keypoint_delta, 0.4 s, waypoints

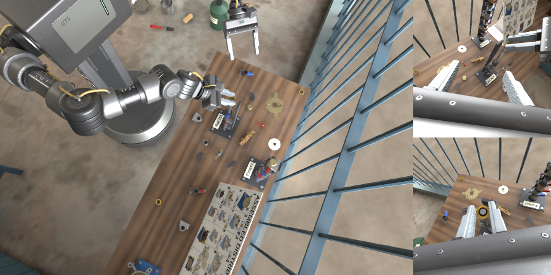R 86 940 391, 76 64 4, 5 0 -100, 24. L 130 883 539, 19 64 -74, -97 0 -25, 80. Base. Camera 2016, 0 97 25, 100 0 0

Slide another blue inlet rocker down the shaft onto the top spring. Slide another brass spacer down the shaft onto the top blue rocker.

R500571500500499494500499507 L501501500500500500500500500 B500500501
